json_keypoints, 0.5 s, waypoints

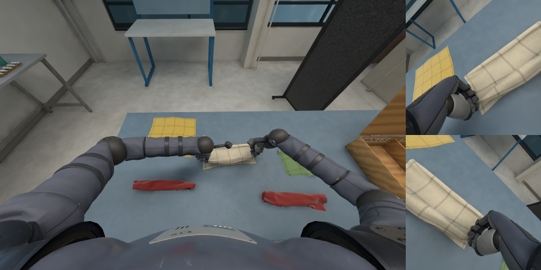R 468 -281 53, -30 -3 -95, 95 11 -30, 0, tips 15 42 122, 21 55 125, 4 54 124, -13 51 122, -28 53 109. L 434 -17 53, -31 -4 -95, -95 -11 31, 0, tips 16 -42 123, 20 -56 125, 4 -55 124, -12 -51 122, -28 -52 109. Base. Head 0 54. Camera 123 0 715, 58 0 -81, 0 -100 0
{"right": {"points": [503.7, -276.6, 167.8, 458.2, -281.7, 56.4, 477.2, -279.5, 50.4], "thumb": [15.0, 41.9, 122.5], "index": [21.1, 55.2, 125.1], "middle": [4.3, 54.5, 124.2], "ring": [-12.6, 51.3, 122.0], "little": [-27.7, 52.7, 109.4]}, "left": {"points": [470.5, -12.6, 166.7, 424.3, -18.0, 55.7, 443.2, -15.8, 49.5], "thumb": [16.1, -42.0, 122.8], "index": [20.3, -56.0, 125.2], "middle": [3.8, -55.3, 124.4], "ring": [-12.4, -51.0, 121.7], "little": [-27.5, -52.4, 109.4]}, "base": [0.0, 0.0, 0.000], "head": [0.000, 0.948]}

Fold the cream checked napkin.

{"right": {"points": [517.0, -274.8, 149.0, 459.5, -281.6, 43.4, 477.6, -279.4, 35.3], "thumb": [16.3, 49.3, 119.8], "index": [20.7, 49.7, 123.0], "middle": [4.6, 53.5, 123.8], "little": [-27.7, 53.3, 109.4]}, "left": {"points": [483.5, -11.0, 148.4, 425.8, -17.8, 42.9, 444.0, -15.8, 34.7], "thumb": [16.3, -49.3, 120.3], "index": [20.6, -49.0, 123.3], "middle": [3.9, -53.7, 123.7], "ring": [-12.4, -51.4, 121.7]}, "base": [0.1, 0.0, 0.000], "head": [-0.002, 0.948]}
